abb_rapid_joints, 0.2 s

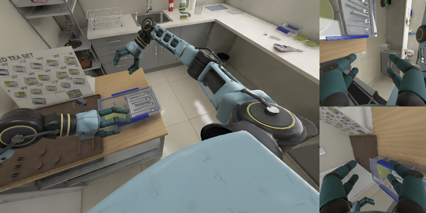R joints 75 33 -59 52 -67 81 -60, 630 -150 225, 9 76 -64, -23 -61 -76, 69, tips 19 -43 131, 19 42 131, -19 43 131, -19 -43 132. L joints 76 55 -79 132 -76 48 -36, 330 -13 223, -8 -76 -64, -23 -61 76, 70, tips 19 43 131, 19 -43 131, -19 -42 131, -19 43 131. Torso joints 710. Base. Camera 113 -39 578, 46 -31 -83, -55 -83 0
T_ROB_R: MoveAbsJ [74.9,33.2,-59.2,52.5,-67.1,80.5,-60.4], vmax, fine, tool0;
T_ROB_R: g_MoveTo 69.2;
T_ROB_R: Set_thumb [18.6,-42.9,131.2];
T_ROB_R: Set_index [18.6,42.5,131.3];
T_ROB_R: Set_middle [-18.6,43.0,131.2];
T_ROB_R: Set_ring [-18.6,-42.8,131.6];
T_ROB_L: MoveAbsJ [76.4,54.8,-79.0,132.4,-76.1,48.2,-35.6], vmax, fine, tool0;
T_ROB_L: g_MoveTo 70.1;
T_ROB_L: Set_thumb [18.8,42.9,131.3];
T_ROB_L: Set_index [18.6,-43.4,131.4];
T_ROB_L: Set_middle [-18.6,-42.5,131.4];
T_ROB_L: Set_ring [-18.6,42.6,131.1];
Set_torso [710.3];
Set_base [0.0,0.0,0.0];

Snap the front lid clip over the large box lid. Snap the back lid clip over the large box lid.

Stop;
